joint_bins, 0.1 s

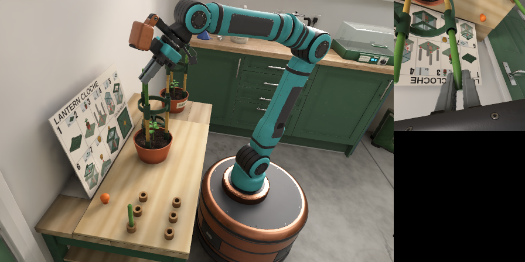R joints -36 -16 100 0 57 0, 512 329 355, 51 38 -77, -59 81 0, 11. Camera 282 994 675, 7 -81 -58, -98 -15 10

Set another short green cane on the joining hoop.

128 128 129 128 127 128 1
